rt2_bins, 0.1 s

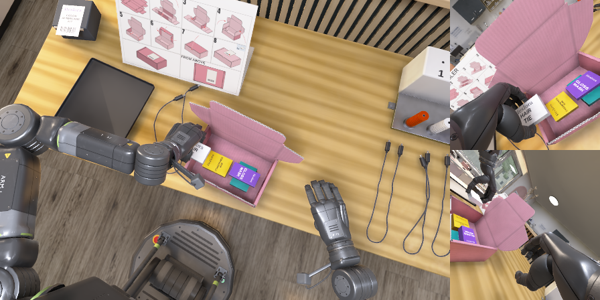R 499 -230 1023, 53 32 -78, 47 66 59, 36, tips 15 21 124, 21 72 126, 4 72 125, -12 73 122, -27 75 109. L 457 112 994, 0 0 -100, -100 -1 0, 46, tips 15 -14 124, 21 -75 125, 4 -75 125, -13 -74 122, -28 -90 109. Base. Camera 333 -74 1823, 19 12 -97, 50 -86 -1

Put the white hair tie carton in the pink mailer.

0 128 128 128 128 128 128 159 128 128 128 128 128 128 128 128 128 128 128 128 128 128 128 131 116 121 128 128 130 172 128 128 128 128 128 128 128 128 128 128 128 128 128 128 128 128 128 128
